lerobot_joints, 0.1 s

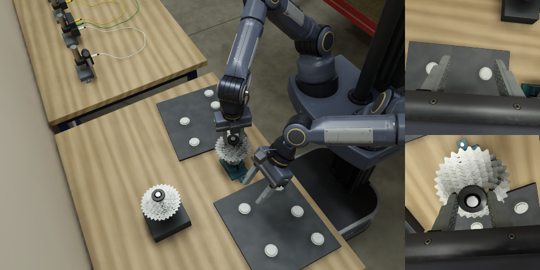R joints -18 46 14 80 150 -68 150, 505 -12 175, 0 0 -100, -96 29 0, 40. L joints 38 34 61 103 102 -53 55, 561 210 224, 55 1 -84, 2 -100 0, 59. Torso joints 534. Base. Camera 844 630 1123, -21 -58 -78, -90 44 -8
{"right_j1.pos": -18.2, "right_j2.pos": 45.7, "right_j3.pos": 13.8, "right_j4.pos": 79.8, "right_j5.pos": 150.4, "right_j6.pos": -68.3, "right_j7.pos": 150.0, "right_grip.pos": 36, "left_j1.pos": 37.6, "left_j2.pos": 33.9, "left_j3.pos": 61.0, "left_j4.pos": 103.4, "left_j5.pos": 102.1, "left_j6.pos": -52.8, "left_j7.pos": 54.9, "left_grip.pos": 54, "t1.pos": 534.4, "forward.pos": 0.0, "left.pos": 0.0, "turn_left.pos": 0.0}

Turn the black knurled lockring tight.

{"right_j1.pos": -20.2, "right_j2.pos": 45.5, "right_j3.pos": 10.5, "right_j4.pos": 79.6, "right_j5.pos": 152.7, "right_j6.pos": -67.8, "right_j7.pos": 164.0, "right_grip.pos": 50, "left_j1.pos": 37.6, "left_j2.pos": 33.9, "left_j3.pos": 61.0, "left_j4.pos": 103.4, "left_j5.pos": 102.1, "left_j6.pos": -52.8, "left_j7.pos": 54.9, "left_grip.pos": 54, "t1.pos": 534.5, "forward.pos": -0.2, "left.pos": 0.1, "turn_left.pos": 0.0}
